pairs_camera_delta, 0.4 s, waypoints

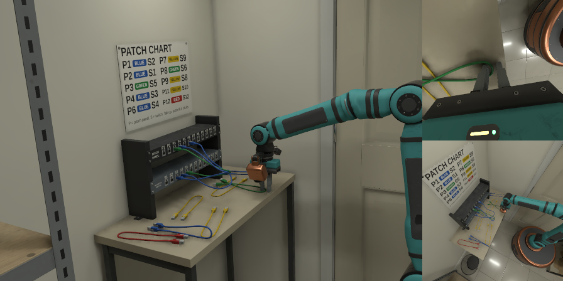R 217 190 1692, 6 97 23, 86 7 -50, 18. Camera 599, -6 -97 -23

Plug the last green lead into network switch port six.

position x=+0 y=+2 z=+0 grip=-3
